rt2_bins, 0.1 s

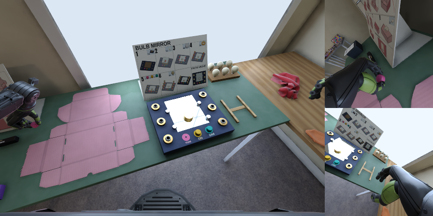R 358 -480 305, -1 1 -100, 98 19 -1, 45, tips 15 17 125, 24 77 126, 7 77 126, -10 40 66, -22 39 59. L 436 599 63, 0 0 -100, 24 -97 0, 18, tips 16 -30 124, 23 -63 125, 6 -64 125, -10 -40 59, -21 -40 53. Base. Head 0 52. Camera 97 0 611, 62 0 -78, 0 -100 0

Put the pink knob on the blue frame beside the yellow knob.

0 128 128 128 128 128 128 137 128 128 128 128 128 128 128 128 128 128 128 128 128 128 128 126 110 131 128 128 105 246 128 128 128 129 129 127 128 128 128 128 128 128 128 128 128 128 128 128 128 128
